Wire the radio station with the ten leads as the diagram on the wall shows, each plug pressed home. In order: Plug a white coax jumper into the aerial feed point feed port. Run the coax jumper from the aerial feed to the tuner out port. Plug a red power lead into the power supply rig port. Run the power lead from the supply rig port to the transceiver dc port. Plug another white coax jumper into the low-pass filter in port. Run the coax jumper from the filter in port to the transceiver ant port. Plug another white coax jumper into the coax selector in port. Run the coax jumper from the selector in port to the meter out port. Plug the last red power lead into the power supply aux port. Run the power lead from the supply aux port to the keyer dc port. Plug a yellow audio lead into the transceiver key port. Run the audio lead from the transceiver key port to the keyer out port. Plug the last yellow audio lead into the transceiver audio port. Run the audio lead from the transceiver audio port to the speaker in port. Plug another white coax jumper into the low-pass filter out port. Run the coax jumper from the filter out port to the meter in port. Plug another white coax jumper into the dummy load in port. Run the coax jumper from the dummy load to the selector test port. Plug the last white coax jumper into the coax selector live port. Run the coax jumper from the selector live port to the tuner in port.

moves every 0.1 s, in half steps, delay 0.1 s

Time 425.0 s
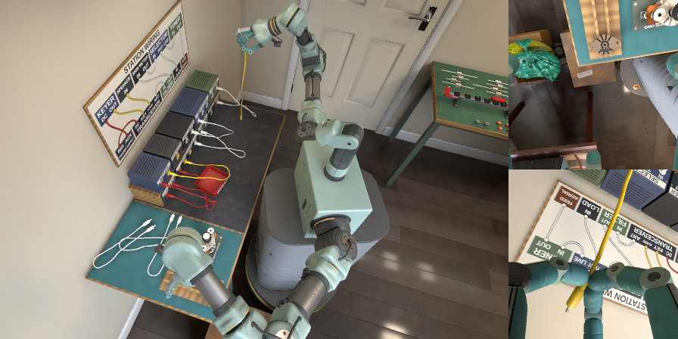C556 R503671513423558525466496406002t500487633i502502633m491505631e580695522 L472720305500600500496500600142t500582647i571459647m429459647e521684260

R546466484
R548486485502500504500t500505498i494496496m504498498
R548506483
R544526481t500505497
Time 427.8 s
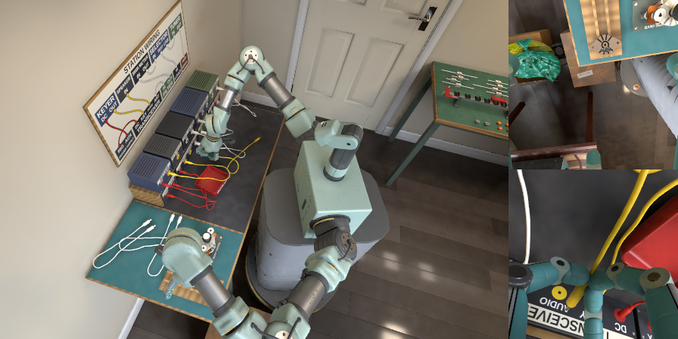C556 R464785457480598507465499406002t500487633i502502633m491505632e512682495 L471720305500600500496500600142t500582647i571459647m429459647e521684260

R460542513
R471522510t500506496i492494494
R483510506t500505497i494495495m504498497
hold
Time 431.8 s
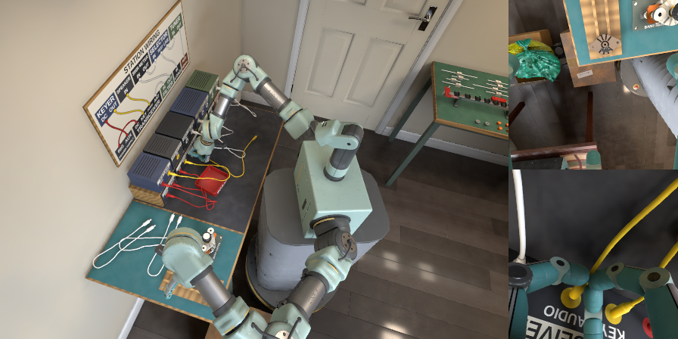C556 R454792464463592513466499406002t500487633i502502633m491506632e509691497 L472720305500600500496500600142t500582647i571459647m429459647e521684260

R494496501505498520500
R494498501
hold
R495496503501500502500m505497497
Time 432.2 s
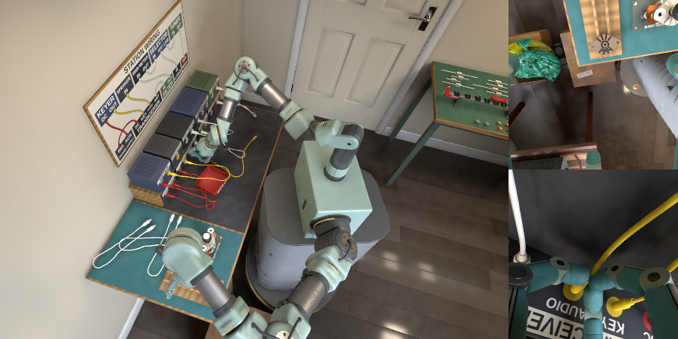C556 R453792464453587515467499406002t500487633i502502633m491505632e509693498 L472720305500600500496500600142t500582647i571459647m429459647e521684260

R495496503t500506496i492494493m506497496
Rt500507496m507496496
hold
hold
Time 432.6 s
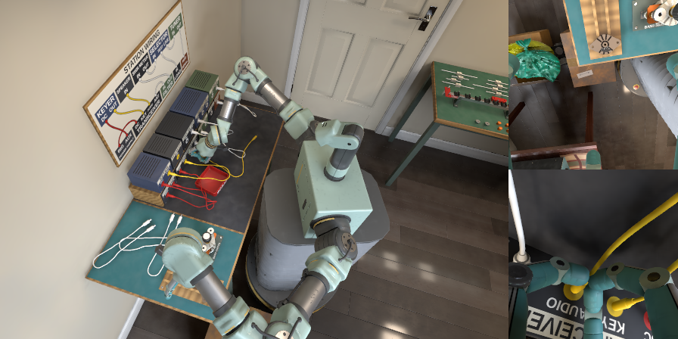C556 R453792464453587516466499406001t500487633i502502633m491505632e509693498 L472720305500600500496500600142t500582647i571459647m429459647e521684260

Rt500508495i490493491m508495494
R495496503t500509494i489492490m509495493
R492496502i488492490m510494493
R488496504501498502500t500510494i488492489m510494492
R485496505t500510493i487491488m511494491
R483496506t500511493m511493491
R483496506i486491486m512493490
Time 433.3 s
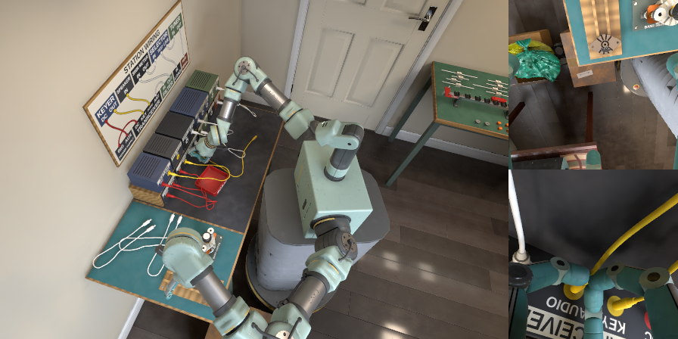C556 R452792464452587516467499406001t500487633i502502633m491505632e509694498 L472720305500600500496500600142t500582647i571459647m429459647e521684260

R483496506t500512492i485490486
R478496506m513492489
R475496508t500513492i484490485
R473496509t500513491i483489484m514491488
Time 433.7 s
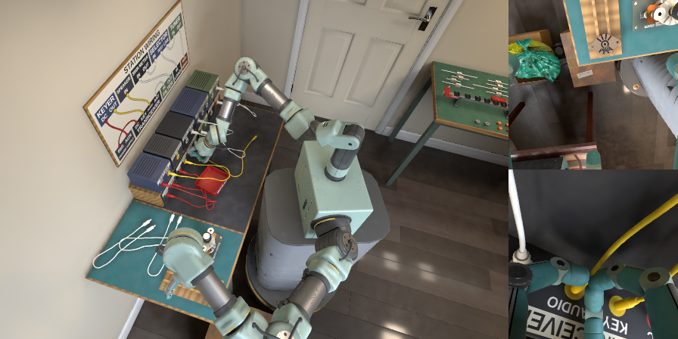C556 R451792464453587515467499406001t500487633i502502633m492506632e509693498 L472720305500600500496500600142t500582647i571459647m429459647e521684260

R470494511t500514491
R468494511i482489483m515490487
R463494511t500515490i482488482m515490486
R500500500500500500500i481488482m515490486
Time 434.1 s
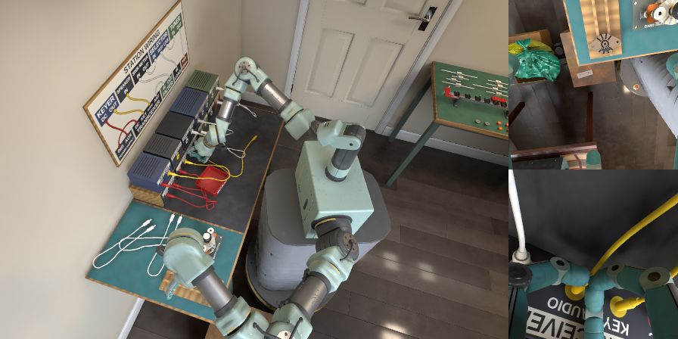C556 R451792464454587515466499406001t500487632i503502632m493505631e509693497 L472720305500600500496500600142t500582647i571459647m429459647e520684260

Rt500516489m515490485
Ri479488481m516490485
Rt500517488i479488480m516490484
Ri478488479m517489483
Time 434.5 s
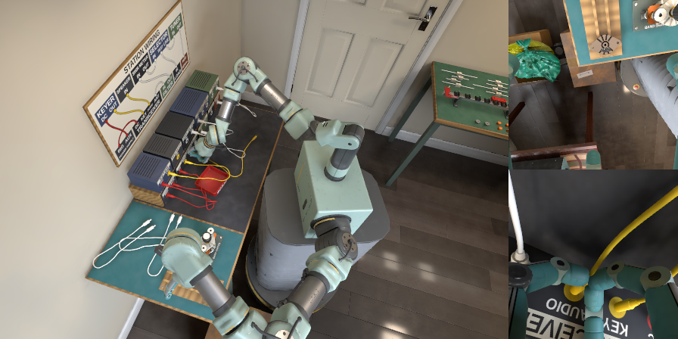C556 R451792464454587515466498406000t500487632i503502632m493505631e509693497 L471721305500600500496500600142t500582647i571459647m429459647e521684260

Ri478487479
R496498502t500515489i481489482m515490485
R500498500t500506494i494497492m506496493
R503498501t500496499i509505499m494503500
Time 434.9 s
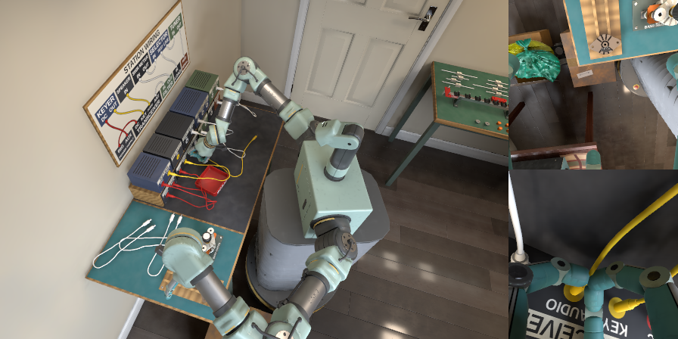C556 R451792464453587515466498406000t500488632i503501632m493505631e509693497 L472720305500600500495500600142t500582647i571459647m429459647e521684260

Rt500492501i515509501m490505502
R506494499t500492501i516509502
R510490497i512506502m494503502
R516480497499500498500t500499500i504502501
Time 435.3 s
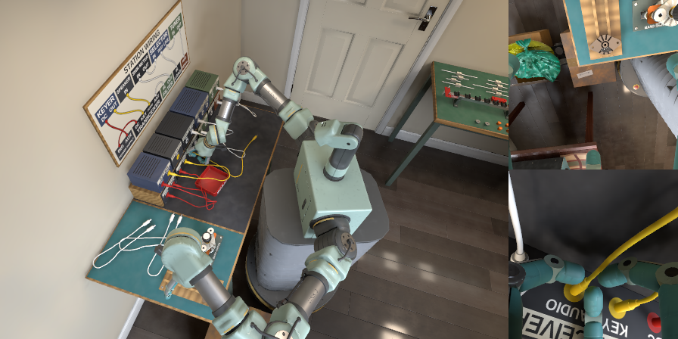C556 R451792464453587515466499406022t500480633i516510632m484509632e509693498 L471720305500600500495500600142t500582647i571459647m429459647e521684260

R522470494497500495500
R535456489496500487500i499499500
R548442485493500477500e525442497
R562428485490500471500
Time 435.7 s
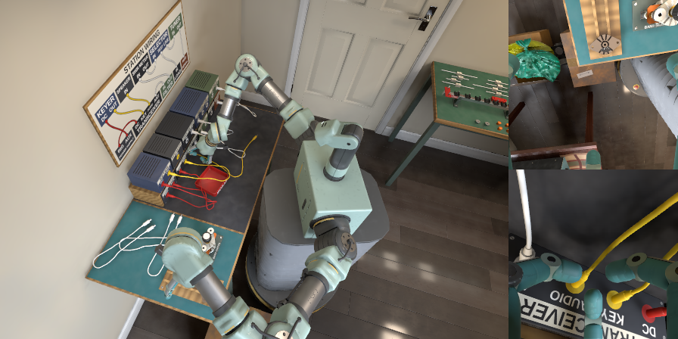C556 R456787463457589514466498406024t500480633i518510633m483510633e513686498 L472720305500600500496500600142t500582647i571459647m429459647e521684260

R574418488489500468500i499500500
R581406496489500470500
R589400503489500470500
R591394509490500471500e589442523
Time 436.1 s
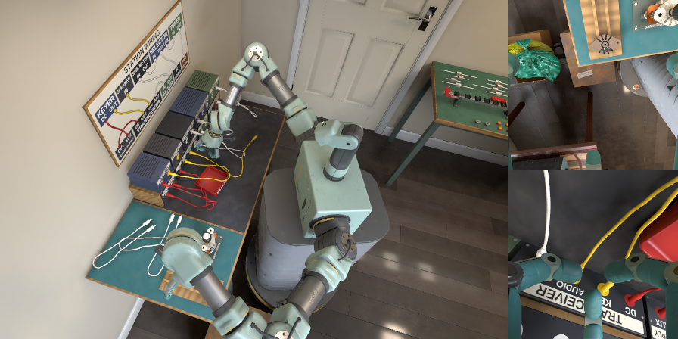C556 R468773461474596508466499406024t500480633i517510632m483510633e524674500 L472720305500600500496500600142t500582647i571459647m429459647e521684260

R593394512491500473500e591452522
R593394512493500472500e590458520
R591394513494500474500
R581406511493500477500
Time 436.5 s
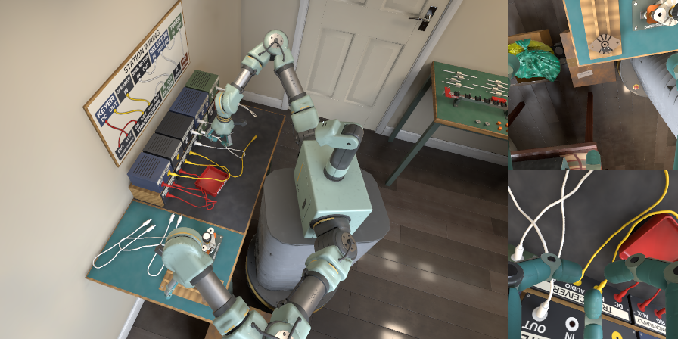C556 R486753463491600503466499406024t500480633i517510632m483510633e540666504 L472720305500600500496500600142t500582647i571459647m429459647e521684260

R564426508495500480500
R543452506
R522474505498500492500
R510488502
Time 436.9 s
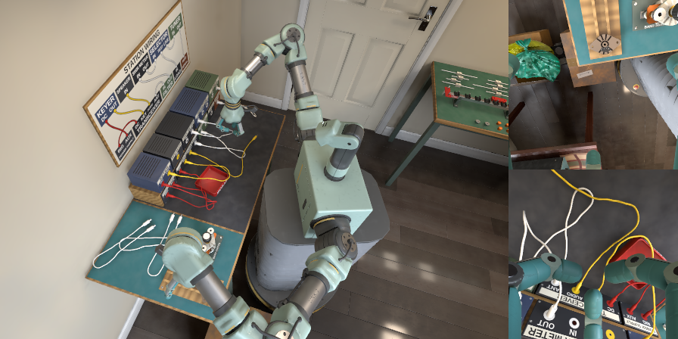C556 R494744464499600500466499406024t500480633i517510632m483510633e549662504 L472720305500600500496500600142t500582647i571459647m429459647e521684260

hold
hold
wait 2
R504498503
R505496506500502500500
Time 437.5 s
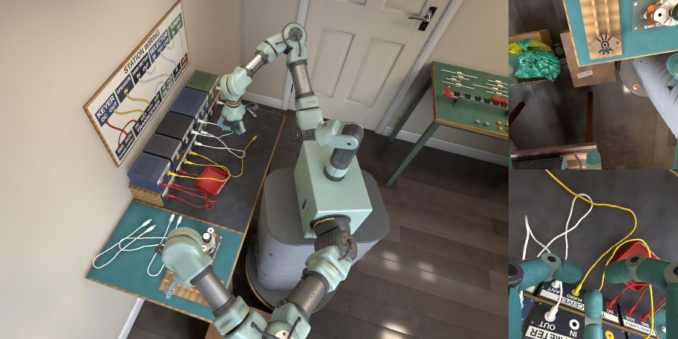C556 R495743465500600500466500406024t500480633i517510632m483510633e550662504 L472720305500600500496500600142t500582647i571459647m429459647e521684260

R508494512501504502500
R510492515499508503500
R512492521499510503500
R515492526498512501500
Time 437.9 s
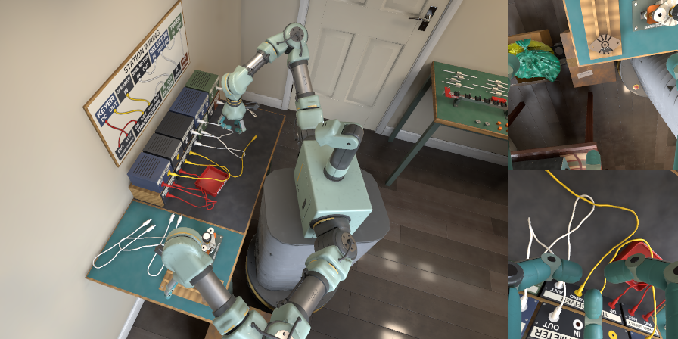C556 R496743467499600499463499407024t500480633i517510632m483510633e553663506 L472720305500600500496500600142t500582647i571459647m429459647e521684260

R519492529496512502500
R522494531496514502500
R523494533494516501500e540530527
R526496534494518501500e541534529
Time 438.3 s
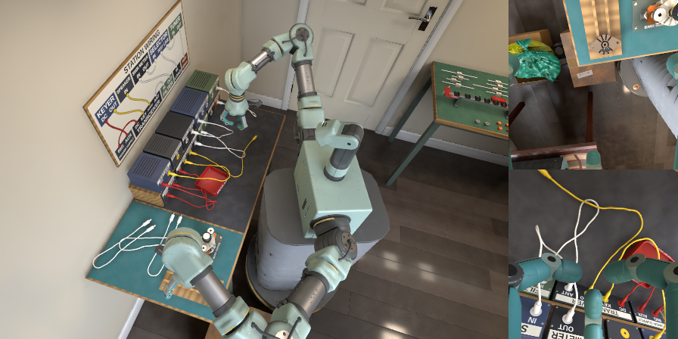C556 R499742471498600497456497410024t500480633i517510632m483510633e560666510 L472720305500600500496500600142t500582647i571459647m429459647e521684260

R528498533492518502500e544540530
R529502532491518500500e543542528
R530506530491516500500e543548528
R530508525488516499500e538554528
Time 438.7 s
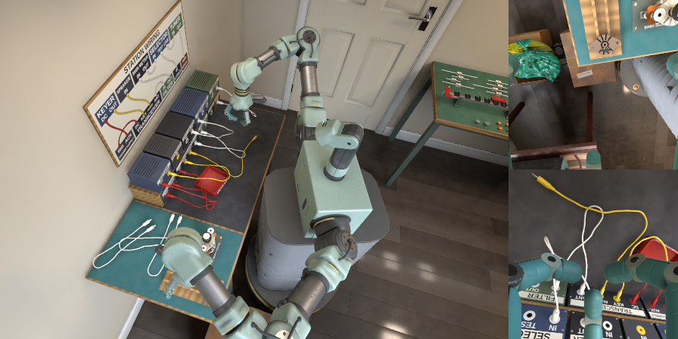C556 R504742478497600491446491417024t500480633i517510632m483510633e568674515 L472720305500600500496500600142t500582647i571459647m429459647e521684260

R528512520488514499500e534558528
R525516514486512498500e529564528
R522520509486510498500e522568527
R520522504486508498500e515574526
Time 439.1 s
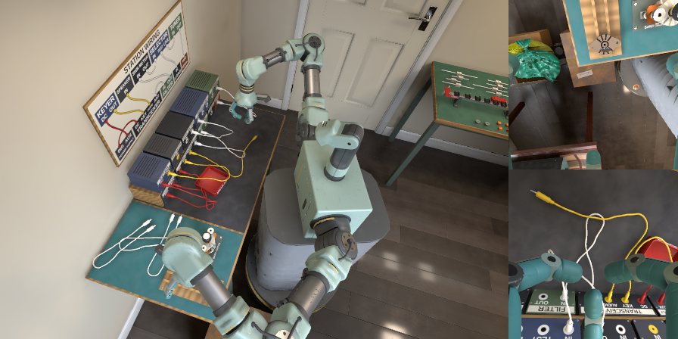C556 R508745481496599483439484422024t500480633i517510632m483510633e574685520 L472720305500600500496500600142t500582647i571459647m429459647e521684260

R516522497486506498500e504574522
R513524489487502495500e495578522
R508522485487498495500e485578519
R501522479489496496500e475578517
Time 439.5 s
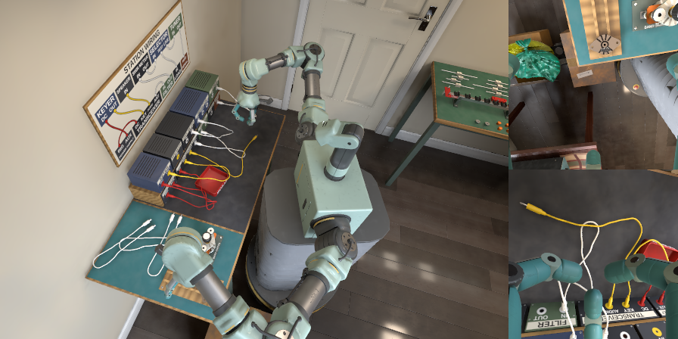C556 R510749479498597475437479425024t500480633i517510632m483510633e575698523 L472720305500600500496500600142t500582647i571459647m429459647e521684260

R497518475490494498500e466572512
R493516472492490497500e458564510
R489512470495488498500e452556506
R485508469497486499500e445548505
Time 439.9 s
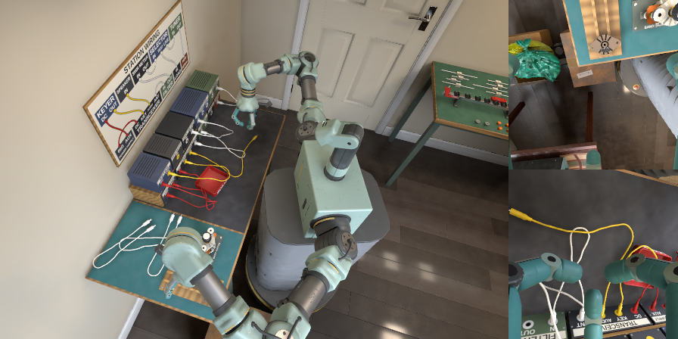C556 R509752476500595470440476424024t500480633i517510632m483510633e570709525 L472720305500600500496500600142t500582647i571459647m429459647e521684260

R482504469500484500500e440540501
R481500469502484499500
R481496469506484499500
R481492471509484500500e433514491 Le497500504
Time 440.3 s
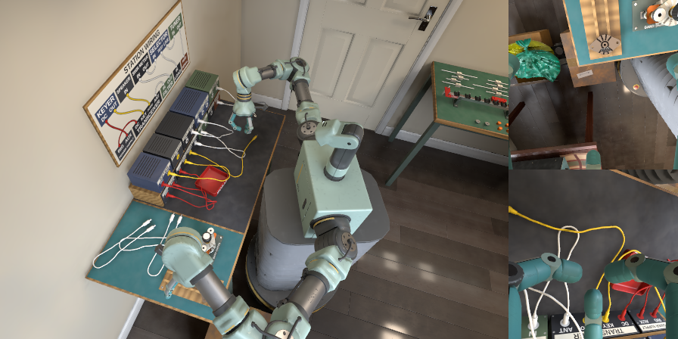C556 R506754471503595470447476419024t500480633i517510632m483510633e560715525 L472720305500600500496500600142t500582647i571459647m429459647e521684260

R480488474510484502500e435504490
R480484477513484503500e438492488 Le500500500
R479480479515484504500e437486484
R480480483516484505500e443482484
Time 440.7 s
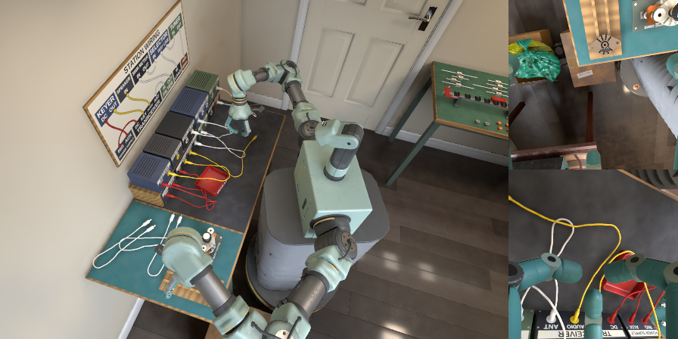C556 R502752467505597476455481413024t500480633i517510632m483510633e550714523 L472720305500600500496500600142t500582647i571459647m429459647e521684260

R481478485516486505500e450476484
R483478488516488505500e454474485
R485476492516490505500e459472485
R487476495515492504500e464474486
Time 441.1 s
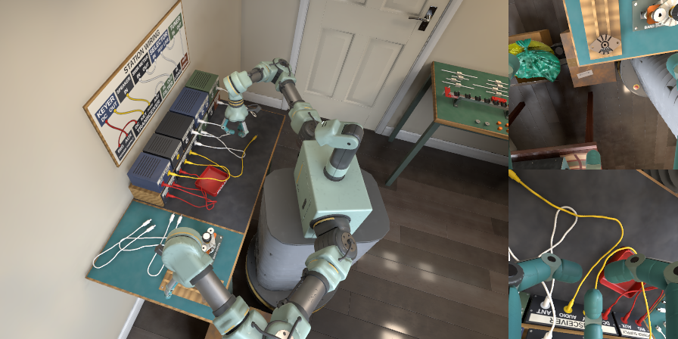C556 R498749465504599486463489408024t500480633i517510632m483510633e542710521 L472720305500600500496500600142t500582647i571459647m429459647e521684260

R487476495513492505500e469472486
R489478496513494505500e474474488
R492480497512496505500e479476488
R495484498511496504500e482480491
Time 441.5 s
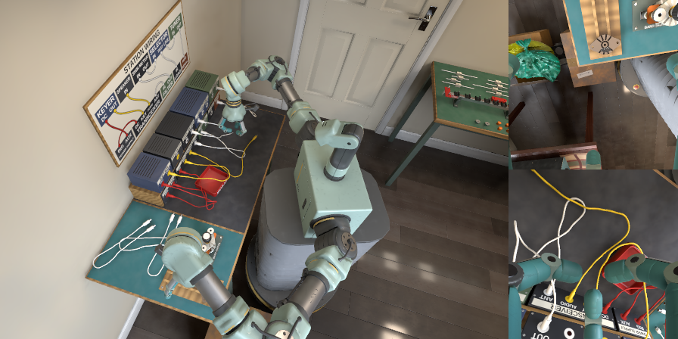C556 R496745464502600495467495406024t500480633i517510632m483510633e538706519 L472720305500600500496500600142t500582647i571459647m429459647e521684260

R496486500508496503500e484482490
R497488499505498502500
hold
R500494500503500501500
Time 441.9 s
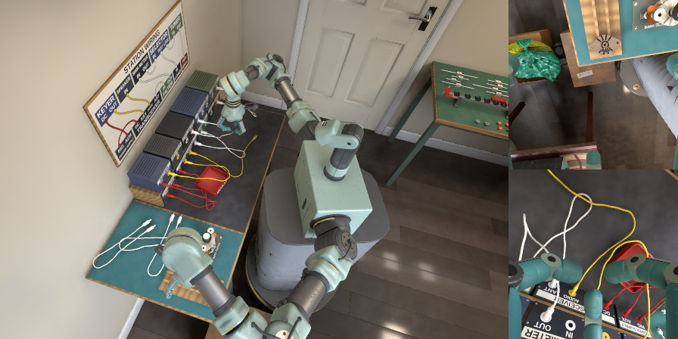C556 R495744464500600499469499405024t500480633i517510632m483510633e536703518 L472720305500600500496500600142t500582647i571459647m429459647e521683260

hold
hold
hold
R507504505500512500500
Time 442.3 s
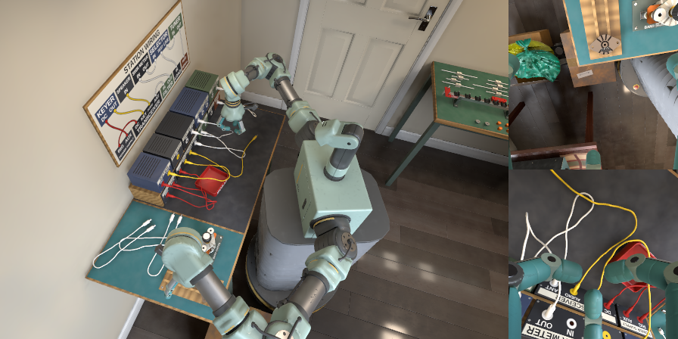C556 R494743464500600500469500405024t500480633i517510632m483510633e536703518 L472720305500600500496500600142t500582647i571459647m429459647e521683260

R513512513500526500500
R524526526500550500500
R532536538500570500500
R539544548500586500500
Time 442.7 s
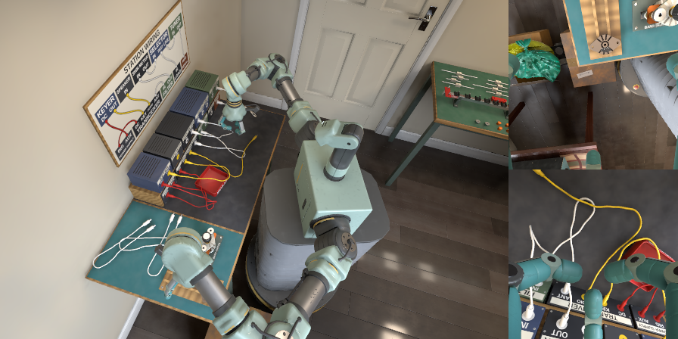C556 R498748469500600500442500419024t500480633i517510632m483510633e541706520 L472720305500600500496500600142t500582647i571459647m429459647e521683260

R541548551500594500500
R541550551501598502500
R541552551501598502500
R541550551500598500500
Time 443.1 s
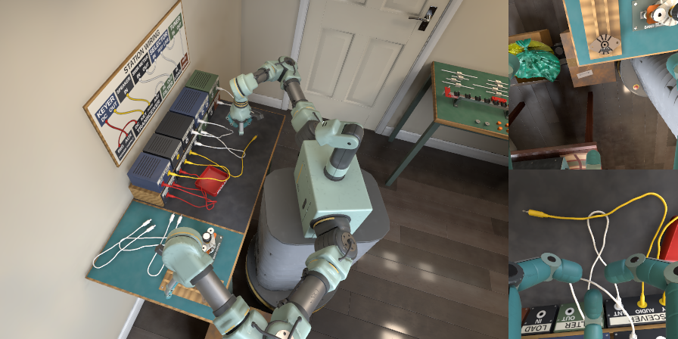C556 R504756477500600500410500457024t500480633i517510632m483510633e554712524 L472720305500600500496500600142t500582647i571459647m429459647e521683260

R542550553500598500500
R541550551500598500500
R541550551502596499500
R540548549500594500500e571532499
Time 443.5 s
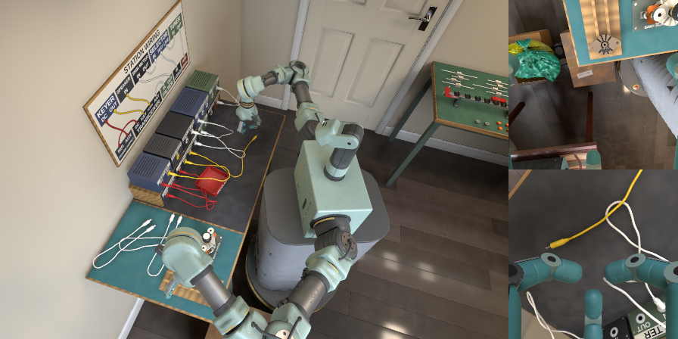C556 R512767487500600500402500521024t500480633i517510632m483510633e568718526 L472720305500600500496500600142t500582647i571459647m429459647e521684260

R539546548500590500500e568530498
R532536538501574502500e551526495
R522526527502552499500e535512498
R513512513500528500500
